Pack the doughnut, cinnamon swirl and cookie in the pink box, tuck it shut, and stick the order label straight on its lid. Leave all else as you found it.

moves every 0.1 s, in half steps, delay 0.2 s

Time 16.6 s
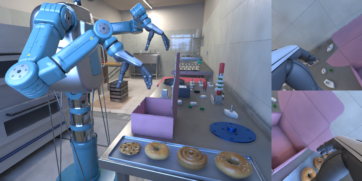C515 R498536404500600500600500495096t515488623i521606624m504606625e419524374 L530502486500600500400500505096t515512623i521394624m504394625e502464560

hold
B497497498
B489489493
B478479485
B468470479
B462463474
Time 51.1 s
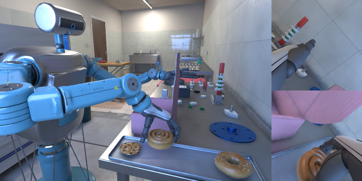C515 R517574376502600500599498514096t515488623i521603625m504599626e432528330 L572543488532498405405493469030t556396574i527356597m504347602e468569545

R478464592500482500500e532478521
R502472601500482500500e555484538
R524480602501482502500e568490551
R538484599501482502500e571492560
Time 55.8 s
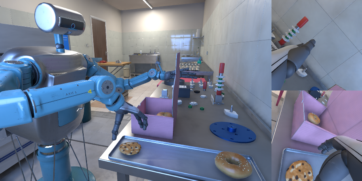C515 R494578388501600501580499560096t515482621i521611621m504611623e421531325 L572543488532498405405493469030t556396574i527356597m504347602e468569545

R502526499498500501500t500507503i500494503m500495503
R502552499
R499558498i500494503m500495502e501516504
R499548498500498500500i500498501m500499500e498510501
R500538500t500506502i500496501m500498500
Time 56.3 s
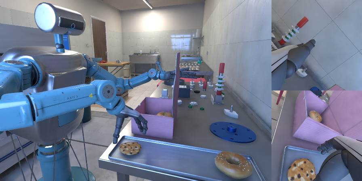C515 R494584388500600500580500560096t515488623i521607624m504607625e421534325 L572543488532498405405493469030t556396574i527356597m504347602e468569545

R500532500t501500500i500499500m500499500
R500522500t500505501i500496501m500496500
R500514500t500498499i500502500m500499500
Ri500501500
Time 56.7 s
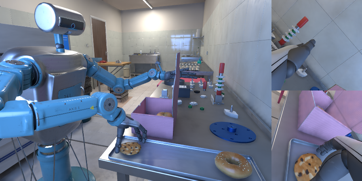C515 R494592387500600500579500561096t515491624i521603625m504605625e421536325 L572543488532498405405493469030t556396574i527356597m504347602e468569545

hold
hold
hold
Rt500509501i500495500m500494500
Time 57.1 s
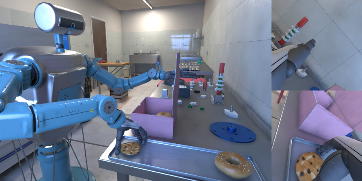C515 R494593387501600500579499561096t515490623i521604625m504604625e421536325 L571543488532498405405493469030t556396574i527356597m504347602e468569545

hold
Rt500508501i500494500
Rt500506500i500495500m500493501
Rt500506500i500494500m500493501
Rt500506500i500494500
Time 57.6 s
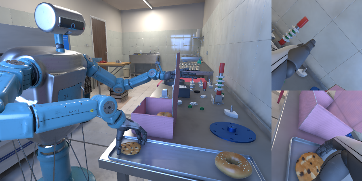C515 R494593387501600500579499561087t515497624i521598625m504601624e421536325 L572543488532498405405493469030t556396574i527356597m504347602e468569545

Rt500501500i500499500m500494500
R497506499m500494500
hold
Rm500494501
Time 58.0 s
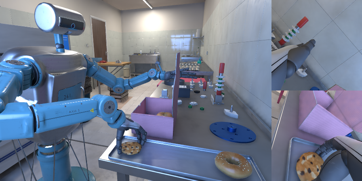C515 R495592387501600500579499561082t515499624i521595625m504596625e421536325 L572543488532498405405493469030t556396574i527356597m504347602e468569545

hold
Rt500504501i500497501m500499501
Rt500508501i500495501m500498500
Rt500510501i500494501m500497500
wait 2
R500502500
R500496500500500500500
R500494500
R500492500
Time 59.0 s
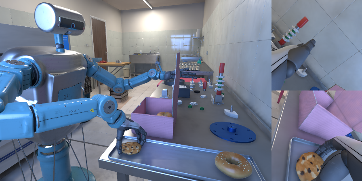C515 R494592387501600500579499561079t515501624i521595625m504595625e421536325 L572543488532498405405493469030t556396574i527356597m504347602e468569545

R500494500
hold
hold
R500484500
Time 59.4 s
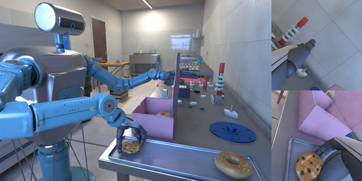C515 R494591387501600500579499561079t515501624i521594625m504595625e421536325 L572543488532498405405493469030t556396574i527356597m504347602e468569545

R500464500
R502436506
R503414509
R506400517500498500500
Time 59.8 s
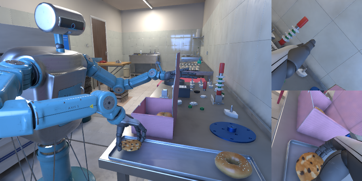C515 R494586387501600500579499561079t515501624i521594625m504595625e421533325 L572543488532498405405493469030t556396574i527356597m504347602e468569545

R509398527500496500500e528458509
R520416552498488501500
R530440576498480501500
R536470595501474502500
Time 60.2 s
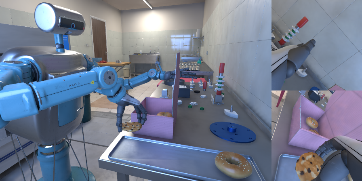C515 R496566392502600500578499563079t515501624i521594625m504595625e428526328 L572543488532498405405493469030t556396574i527356597m504347602e468569545

R538490601501472502500
R540500605500470500500
R540502607500470500500e575498578
R540504607502470499500e571496584
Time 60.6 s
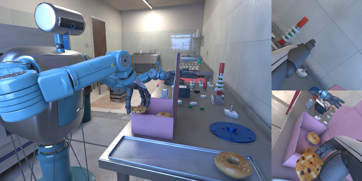C515 R504560412500600499565500576079t515501624i521594625m504595625e446525341 L572543488532498405405493469030t556396574i527356597m504347602e468569545

R542504604502470499500
R541506602500470500500
R537514597499470498500
R525546574501478497500
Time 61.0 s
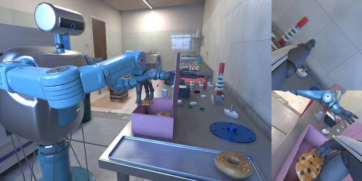C515 R512561434500600500546500589079t515501624i521594625m504595625e460525360 L572543488532498405405493469030t556396574i527356597m504347602e468569545

R512578542502488499500
R501600516e498548513
R497602505e494548502
R496590501e493544498
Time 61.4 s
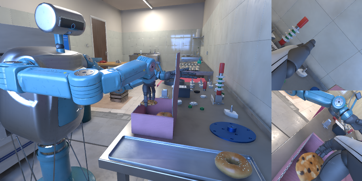C515 R517572447499600500533500594079t515501624i521594625m504595625e464533371 L572543488532498405405493469030t556396574i527356597m504347602e468569545

R497574499
R499548498
R499532498
R500516500
